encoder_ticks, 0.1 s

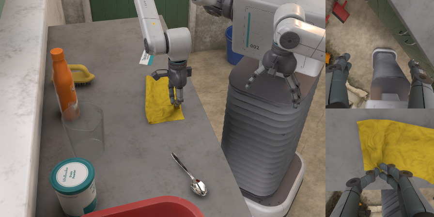R joints -35 138 43 107 -63 70 1, 500 -188 47, -1 -1 -100, -69 -73 2, 0, tips 0 -7 147, 12 7 148, -12 5 147. L joints 114 41 -80 109 -75 104 -19, 437 105 163, 0 0 -100, 0 -100 0, 126, tips 0 75 145, 12 -74 147, -12 -74 147. Torso joints 188. Camera 1332 312 843, -63 -42 -65, -55 83 -1
1651,3619,2537,3270,1332,2843,2055,0,0,-7,147,12,7,148,-12,5,147,3344,2511,1141,3285,1196,3230,1829,126,0,75,145,12,-74,147,-12,-74,147,188

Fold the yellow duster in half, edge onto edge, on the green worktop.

1608,3632,2577,3246,1318,2852,2114,0,0,-2,144,12,1,145,-12,2,146,3345,2511,1141,3285,1197,3231,1830,126,0,75,145,12,-74,147,-12,-74,147,188
